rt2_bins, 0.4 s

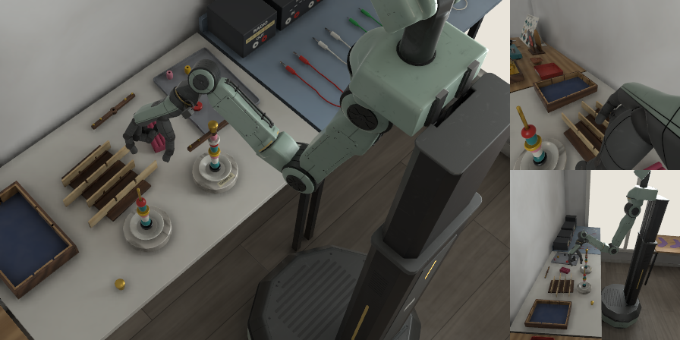R 534 263 197, -26 41 -88, 84 54 0, 45, tips 20 11 148, 20 96 144, 8 53 89, -13 48 80. Base. Camera -325 785 1726, 35 -38 -85, -71 -70 2

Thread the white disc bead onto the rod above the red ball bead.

0 147 62 107 128 128 152 192 130 136 115 129 122 121 128 128 128 128 128 128 128 128 128
